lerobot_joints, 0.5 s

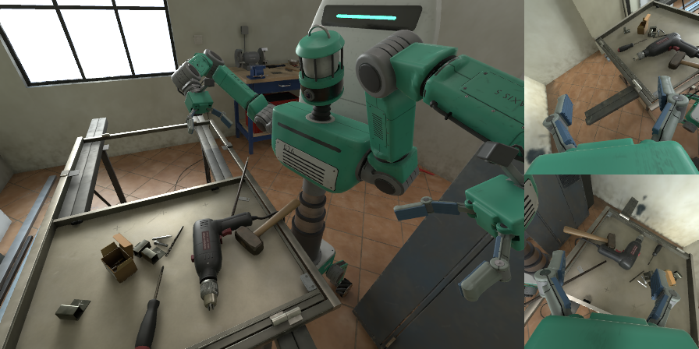R joints 157 56 48 119 -14 -46 122, 386 -156 282, 10 83 -55, 99 -4 13, 116. L joints 155 -11 -72 107 -98 100 -121, 430 463 341, 71 -48 -52, -62 -77 -12, 116. Torso joints 232. Base. Camera 732 479 602, -54 -62 -57, -76 65 1
{"right_j1.pos": 157.1, "right_j2.pos": 55.7, "right_j3.pos": 47.7, "right_j4.pos": 119.2, "right_j5.pos": -14.2, "right_j6.pos": -46.0, "right_j7.pos": 122.0, "right_grip.pos": 100, "left_j1.pos": 154.8, "left_j2.pos": -11.1, "left_j3.pos": -71.5, "left_j4.pos": 107.5, "left_j5.pos": -97.7, "left_j6.pos": 100.1, "left_j7.pos": -121.3, "left_grip.pos": 100, "t1.pos": 231.6, "forward.pos": 0.0, "left.pos": 0.0, "turn_left.pos": 0.0}

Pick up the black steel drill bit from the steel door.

{"right_j1.pos": 158.3, "right_j2.pos": 55.6, "right_j3.pos": 46.5, "right_j4.pos": 119.5, "right_j5.pos": -15.1, "right_j6.pos": -46.1, "right_j7.pos": 123.2, "right_grip.pos": 100, "left_j1.pos": 153.9, "left_j2.pos": -14.2, "left_j3.pos": -64.2, "left_j4.pos": 109.2, "left_j5.pos": -94.6, "left_j6.pos": 89.1, "left_j7.pos": -117.9, "left_grip.pos": 96, "t1.pos": 231.2, "forward.pos": -0.2, "left.pos": -0.1, "turn_left.pos": 0.0}
